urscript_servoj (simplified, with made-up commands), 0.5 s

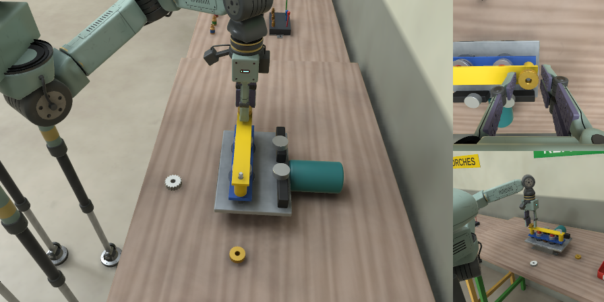R joints -54 109 71 99 68 104 131, 696 10 153, 0 0 -100, 2 100 0, 40. Torso joints 603. Base. Camera 708 -646 670, -6 70 -71, 100 7 -1
servoj([-0.9484, 1.8945, 1.2457, 1.7266, 1.1907, 1.8227, 2.2829])
rq_move(170)
set_torso([0.603])
set_base([0.000, 0.000, 0.0000])

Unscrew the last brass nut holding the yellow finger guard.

servoj([-0.9495, 1.8996, 1.2482, 1.7246, 1.1858, 1.8186, 2.3461])
rq_move(196)
set_torso([0.602])
